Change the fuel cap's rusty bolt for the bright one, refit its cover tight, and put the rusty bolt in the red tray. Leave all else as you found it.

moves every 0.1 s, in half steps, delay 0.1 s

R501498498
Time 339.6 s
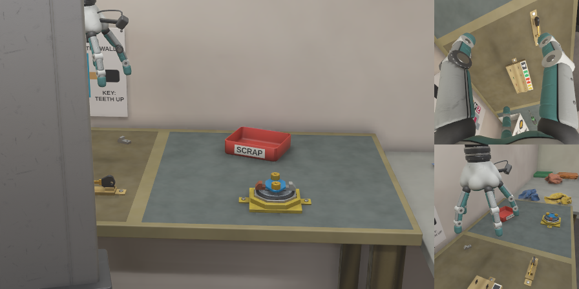C521 R430604638500600500402500478158t500410647i585472647m553573647r447573647l415472647e423460577

Ri502499499l498499499
Ri510497495l490497495
Ri519494489l481494489
Ri519494489l481494489
Ri516495489l484495489
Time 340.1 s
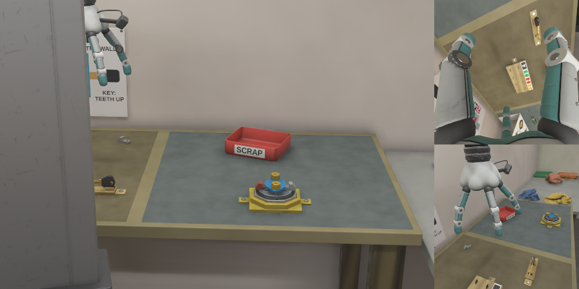C521 R430604638500600500402500478158t500410647i597468641m553573647r447573647l403468641e423460577

Ri512496490l488496490
hold
hold
R503498497500504500500
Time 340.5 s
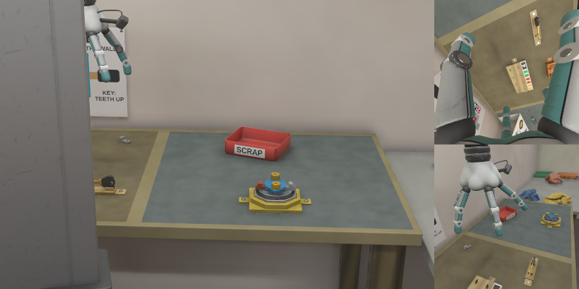C521 R430604638500600500402500478158t500410647i611464630m553573647r447573647l389464630e423460577

R519498490500520500500t500504500m498497500r502497500
R537498479500540500500t500507500m496494500r504494500
R560498469500566500500t500510500m494492500r506492500
R581498459500588500500t500511500m494491500r506491500
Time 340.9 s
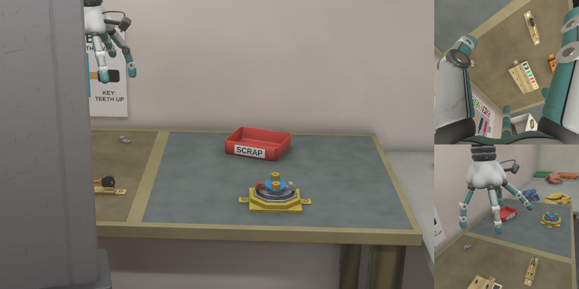C521 R435604636500600500400500499153t500415647i613463629m550568647r450568647l387463629e425460576

R591498454500598500500t500509500m494491500r506491500
R591496454500602500500t500507500m494491500r506491500
R591498454501602498500t500505500m493491500r507491500
R591498454501602498500t500505500m493491500r507491500
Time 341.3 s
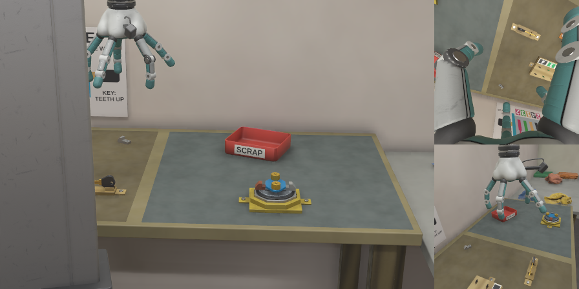C521 R455603627499600500426499567129t500426647i613463629m542558647r458558647l387463629e433458571

R590498452498602499500t500506500m493491500r507491500
R589496453498602499500t500507500m493491500r507491500
R591496454500602500500t500508500m493491500r507491500
R591498454501604498500t500508500m493491500r507491500
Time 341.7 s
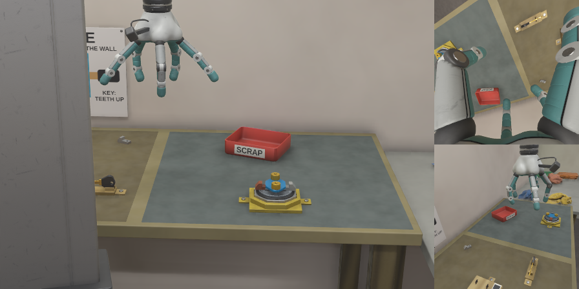C521 R474603617499600500494500600106t500434647i613463629m534547647r466547647l387463629e441458567

R589498453499604497500t500509500m493490500r507490500
R589496453498602499500t500509500m493490500r507490500
R589498453500602500500t500508500m493490500r507490500
R591498454500602500500t500509500m493490500r507490500
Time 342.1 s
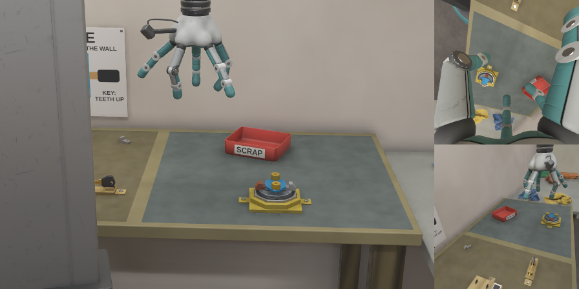C521 R494603607499600500566500576082t500444647i613463629m527537647r473537647l387463629e450459562

R589498453498602499500t500510500m493490500r507490500
R588496455498602499500t500511500m493490500r507490500
R586496457499600497500t500512499m493490499r507490499
R581498457499594497500t500512499m496495499r504495499
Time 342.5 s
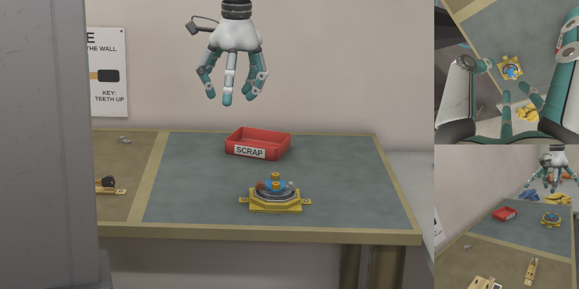C521 R514603597499600500600501509056t500456647i613463629m519526647r481526647l387463629e459462559

R569498463501582498500t500512500m496495500r504495500
R555498471501566498500t500511500
R540498478498548499500t500511500m498497500r502497500
R524498485498532499500t500504498i500500501m497495498r503495498l500500501
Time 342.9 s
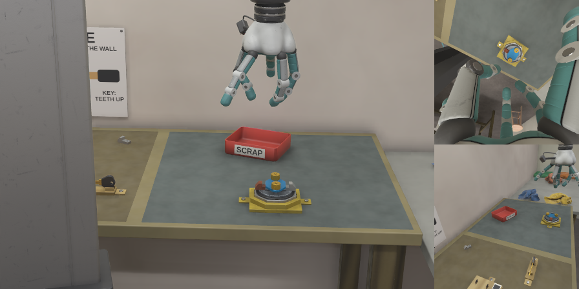C521 R528602590500600500589500454037t500470647i613463629m514520647r486520647l387463629e467466555

R511498493501516498500t500513493i498501502m492488493r509488493l502501502
R501498498t500501500i500500501m500499500r501500500l500500501
R498498499500500500500t500502500i499500501m499499499r501499499l501500501
Rt500507497i496501503m496495497r504495497l504501503
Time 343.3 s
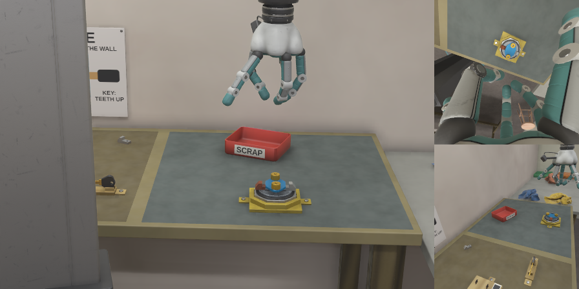C521 R531602589500600500583500444021t500479644i612464630m510513644r490514644l388464630e468467555

Rt500497502i501500500m503504502r497504502l499500500
Rt500497502m502503502r497503502
Rt500495504m505507504r495507504
R496496499
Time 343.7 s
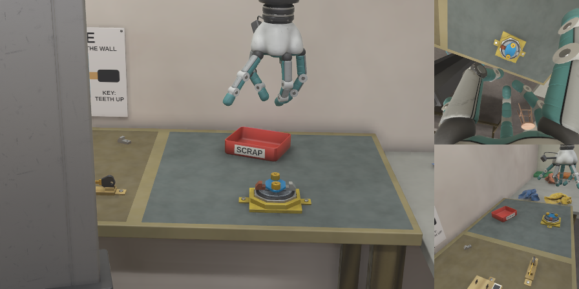C521 R531602589500600500583500444026t500477646i612464630m512516645r488516645l388464630e468467555

R494496498
hold
hold
hold
R498502499
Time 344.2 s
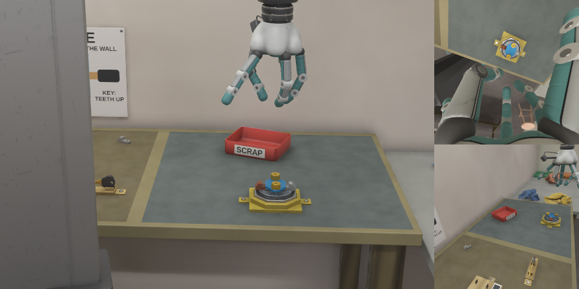C521 R531602589500600500583500444030t500477646i613464629m514518647r487519647l387464629e468467555

R498516499e500518500
R498532499e498536499
R496546499e500546500
R498550499e503546503
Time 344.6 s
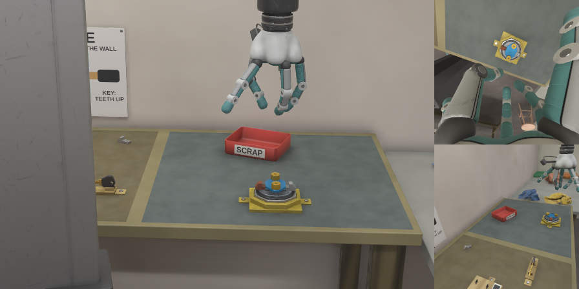C521 R531608589500600500583500444030t500477646i613464629m514518647r487519647l387464629e468471555

R498548499e503544503
R498542499e500542500
R498534499e496538499
R498520499e492530497
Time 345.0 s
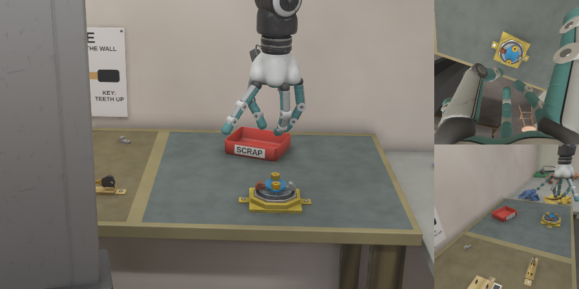C521 R531618589500600500583500444030t500477646i613464629m514518647r487519647l387464629e469481555

hold
hold
hold
hold
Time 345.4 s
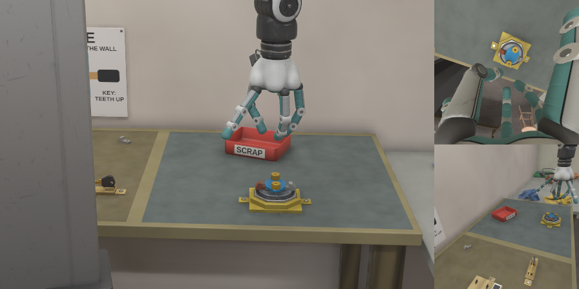C521 R531620589500600500583500444030t500477646i613464629m514518647r487519647l387464629e468484555

hold
R498504499500518500500
R498510499500538500500
R501518498500562500500
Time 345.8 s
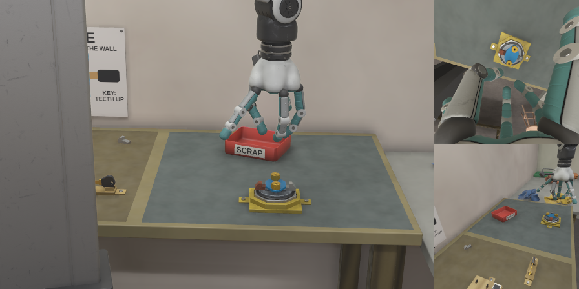C521 R531620589500600500578500437030t500477646i613464629m514518647r487519647l387464629e468484555

R503524499500582500500
R503526499500594500500
R503528499501598498500
R501528496501598498500
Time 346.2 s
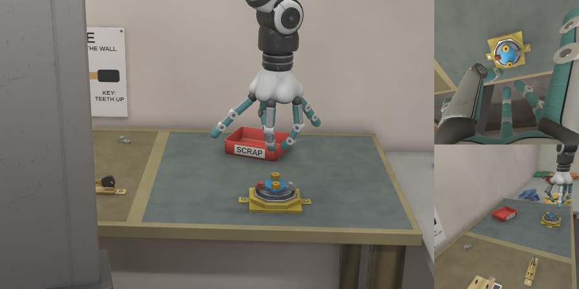C521 R532626589499600500527500404030t500477646i613464629m514518647r487519647l387464629e471487556

R501526496500598500500
R503526499500596500500
R503526499500590500500
R501522498500576500500
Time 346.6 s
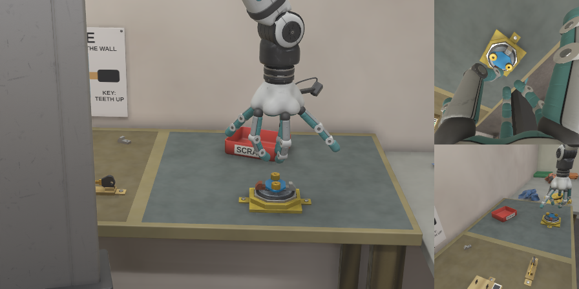C521 R533632589500600500456500410030t500477646i613464629m514518647r487519647l387464629e474491557

R501516498498560499500
R501510498498544499500
R498506499501530498500
R498502499501514498500
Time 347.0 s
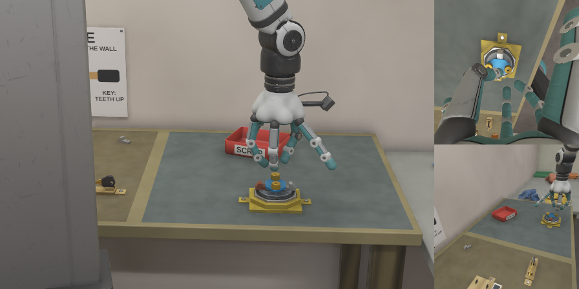C521 R533636588500600500424500435030t500477646i613464629m514518647r487519647l387464629e477494558

R498500499500504500500
hold
hold
R499510496
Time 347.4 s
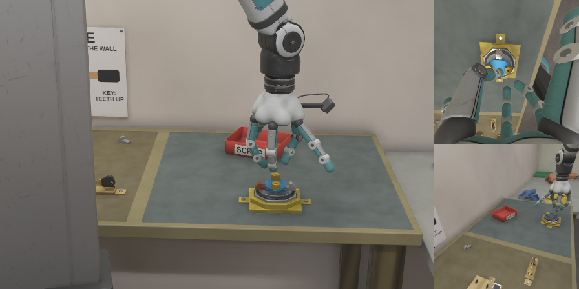C521 R533636588500600500421500438030t500477646i613464629m514518647r487519647l387464629e477494559

R500522494
R500526494500502500500
R499522496
hold
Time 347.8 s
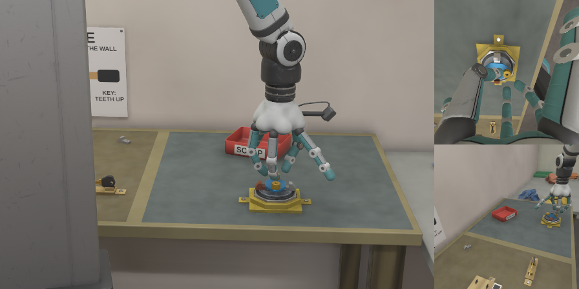C521 R533641587500600500421500439030t500477646i613464629m514518647r487519647l387464629e479496559

R496502499
hold
hold
hold
R500502500
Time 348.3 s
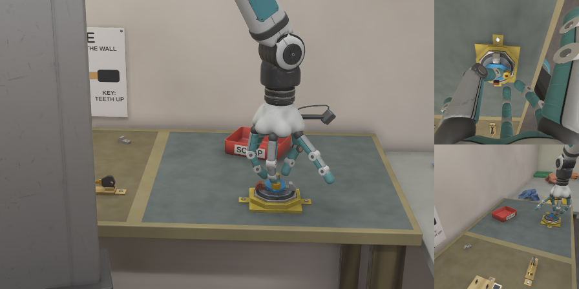C521 R533642587500600500421500439030t500477646i613464629m514518647r487519647l387464629e479497559

R500504500
R498506499
R498504499
R498504499
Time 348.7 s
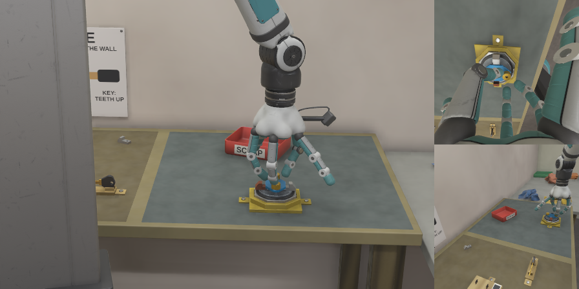C521 R533643587500600500421500439030t500477646i613464629m514518647r487519647l387464629e480498560

R498504499
R498504499
R498504499
R498506499
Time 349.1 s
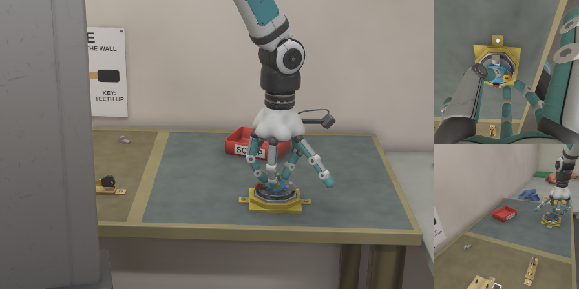C521 R533644587500600500421500439030t500477646i613464629m514518647r487519647l387464629e480499560

R498506499
R498504499
R498504499
R498504499
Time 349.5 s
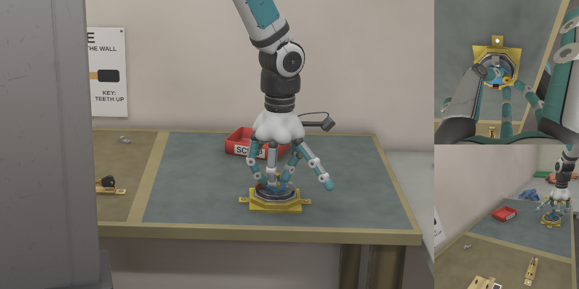C521 R533645587500600500421500439030t500477646i613464629m514518647r487519647l387464629e481500560

R498504499
R498504499
R498506499
R498506499
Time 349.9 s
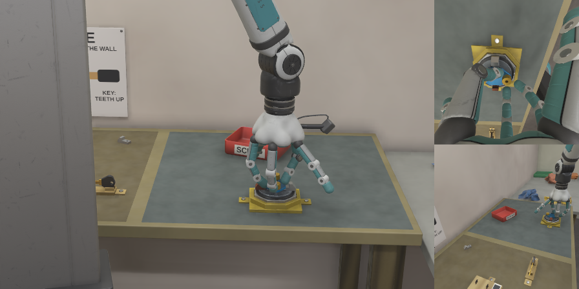C521 R533647587500600500421500439030t500477646i613464629m514518647r487519647l387464629e482501560

R498504499
R499506497
R497508497
R497508497t500498502
